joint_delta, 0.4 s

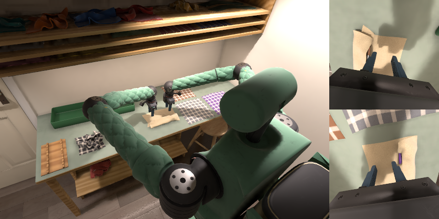R joints 88 40 -110 94 86 -69 -30, 814 -207 64, -1 0 -100, -100 9 1, 42. L joints 89 16 -112 83 91 -68 -29, 827 -55 64, -1 0 -100, 100 -10 -1, 43. Torso joints 702. Base. Camera -77 426 1045, 61 -41 -68, -52 -85 4

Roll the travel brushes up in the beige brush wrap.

R492480506435516505454496 L489485504439508499455495 B500500500
